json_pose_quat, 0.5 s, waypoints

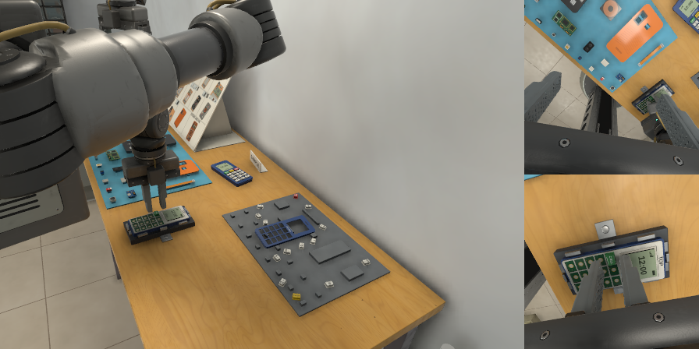R 312 39 903, -1 0 -100, 99 -17 0, 20. L 381 264 1172, 0 0 -100, 39 -92 0, 110. Base. Camera 48 -606 1384, 58 64 -51, 76 -65 5
{"right": {"position": [0.312, 0.039, 0.903], "rotation": [0.001, -0.765, -0.644, 0.003], "gripper": 0.020}, "left": {"position": [0.381, 0.264, 1.172], "rotation": [0.001, -0.980, -0.197, 0.001], "gripper": 0.110}, "base": [0.000, 0.000, 0.000]}

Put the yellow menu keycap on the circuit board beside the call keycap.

{"right": {"position": [0.365, -0.152, 0.918], "rotation": [0.000, -0.824, -0.567, 0.002]}, "left": {"position": [0.381, 0.264, 1.173]}}
